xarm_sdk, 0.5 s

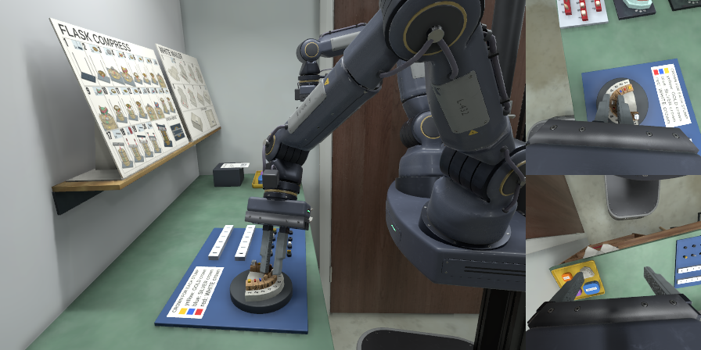R 411 -204 259, 0 0 -100, 0 100 0, 110. L 433 348 65, 7 50 -87, 99 -14 0, 13. Camera 325 804 368, 24 -93 -27, -97 -23 -5
right.set_servo_cartesian([410.6, -204.1, 258.8, -180.0, -0.1, 180.0])
right.set_gripper_position(850)
left.set_servo_cartesian([433.2, 348.2, 64.7, -179.9, -30.0, 81.7])
left.set_gripper_position(101)

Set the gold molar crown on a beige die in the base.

right.set_servo_cartesian([410.4, -204.0, 258.7, -180.0, -0.1, 180.0])
left.set_servo_cartesian([431.5, 327.6, 88.1, -179.8, -30.0, 83.7])
